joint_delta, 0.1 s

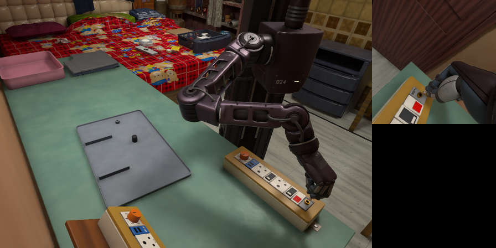R joints 65 49 -66 114 54 -67 32, 519 -112 99, 8 -1 -100, 87 50 7, 0, tips 12 34 104, 20 40 105, 5 45 105, -8 34 53, -18 33 48. Torso joints 582. Base. Camera 845 -505 568, -80 15 -58, 15 99 4

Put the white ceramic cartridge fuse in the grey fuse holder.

R498503500503500501501500t501504499i500500500m500498499r500500500l500500500 B500500500
